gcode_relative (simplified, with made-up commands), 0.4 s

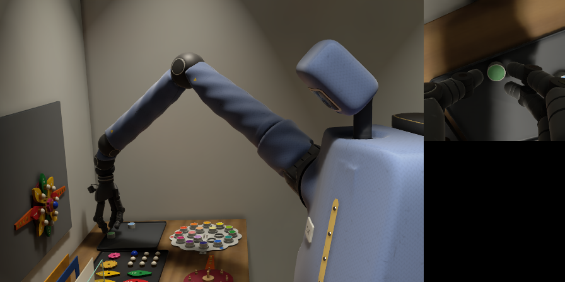R 667 -882 54, 0 0 -100, -59 -81 0, 31, tips 0 -27 176, 15 26 178, -15 26 178. Base. Camera 523 941 707, -15 -97 -18, -99 15 -4

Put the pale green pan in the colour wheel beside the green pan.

G91 G1 X-1.5 Y-0.3 Z-4.6 A0.0 B0.0 C0.0 S30.3
M100 (base) 0.1 0.0 0.1
